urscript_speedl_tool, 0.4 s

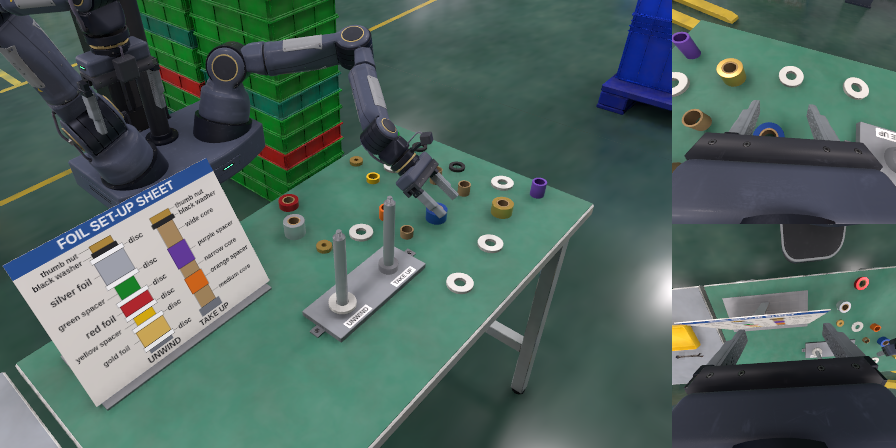R -390 485 918, 0 100 0, 68 0 73, 110. L 223 828 1065, 69 61 -40, -50 0 -87, 68. Base. Camera 1699, -3 64 77, 100 4 0

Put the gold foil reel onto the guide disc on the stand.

speedl(in_tool([0.000, 0.001, 0.000, 0.00, 0.00, 0.00]), a=5) # right
rq_move(0) # right
speedl(in_tool([0.063, -0.185, 0.104, 0.23, 0.08, -0.15]), a=5) # left
rq_move(97) # left
set_base([0.000, 0.000, 0.000])
